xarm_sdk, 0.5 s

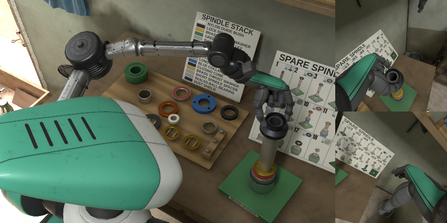R 467 -407 404, 2 0 -100, 100 3 2, 96, tips 15 -12 123, 21 106 124, 4 106 125, -13 107 122, -28 104 102. L 486 -130 308, -26 -38 -89, -82 58 -1, 27, tips 14 -18 124, 14 -76 125, 6 -45 63, -10 -43 56, -22 -42 51. Base. Camera -149 -341 1050, 51 44 -74, 61 -79 -5
right.set_servo_cartesian([467.0, -406.6, 404.3, 178.8, 0.0, 91.8])
right.set_gripper_position(850)
right.move_thumb(14.9, -12.0, 123.1)
right.move_index(21.1, 105.6, 124.2)
right.move_middle(3.9, 106.3, 125.3)
right.move_ring(-12.5, 106.7, 121.6)
right.move_little(-28.1, 104.4, 102.2)
left.set_servo_cartesian([485.8, -129.9, 308.5, -179.2, -27.6, -125.7])
left.set_gripper_position(240)
left.move_thumb(14.1, -18.3, 124.3)
left.move_index(14.5, -75.8, 125.2)
left.move_middle(6.3, -44.9, 63.2)
left.move_ring(-10.5, -43.3, 55.7)
left.move_little(-22.2, -42.0, 50.5)
base.move(0.0, 0.0, 0.0)

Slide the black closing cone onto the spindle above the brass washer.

right.set_servo_cartesian([466.3, -406.5, 404.7, 178.8, 0.1, 91.8])
left.set_servo_cartesian([485.9, -128.5, 293.3, -179.1, -35.3, -126.3])
left.set_gripper_position(107)
left.move_thumb(16.7, -42.4, 119.0)
left.move_index(17.3, -52.1, 119.3)
left.move_middle(6.3, -44.8, 63.8)
left.move_ring(-10.7, -43.5, 55.5)
left.move_little(-21.9, -42.0, 50.4)
base.move(0.0, -0.1, 0.0)
